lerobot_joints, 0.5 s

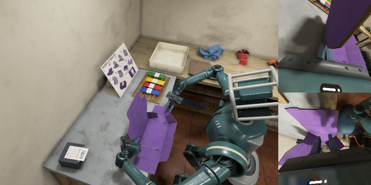R joints 89 64 -99 116 -65 42 -72, 430 -129 834, 14 72 -68, -92 -16 -36, 25. L joints 65 56 -75 78 -33 67 -71, 510 200 826, 2 -92 -38, -94 -15 30, 3. Torso joints 254. Base. Camera 247 740 1803, 32 -65 -69, -89 -46 3
{"right_j1.pos": 88.6, "right_j2.pos": 64.0, "right_j3.pos": -98.6, "right_j4.pos": 115.5, "right_j5.pos": -64.8, "right_j6.pos": 41.9, "right_j7.pos": -71.8, "right_grip.pos": 23, "left_j1.pos": 65.3, "left_j2.pos": 56.4, "left_j3.pos": -75.3, "left_j4.pos": 77.7, "left_j5.pos": -32.7, "left_j6.pos": 66.6, "left_j7.pos": -70.8, "left_grip.pos": 2, "t1.pos": 254.5, "forward.pos": 0.0, "left.pos": 0.0, "turn_left.pos": 0.0}

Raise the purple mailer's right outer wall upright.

{"right_j1.pos": 80.8, "right_j2.pos": 78.9, "right_j3.pos": -95.1, "right_j4.pos": 119.4, "right_j5.pos": -54.4, "right_j6.pos": 42.9, "right_j7.pos": -97.0, "right_grip.pos": 55, "left_j1.pos": 65.3, "left_j2.pos": 56.4, "left_j3.pos": -75.4, "left_j4.pos": 77.8, "left_j5.pos": -33.1, "left_j6.pos": 66.4, "left_j7.pos": -70.8, "left_grip.pos": 0, "t1.pos": 254.3, "forward.pos": 0.0, "left.pos": 0.0, "turn_left.pos": 0.0}
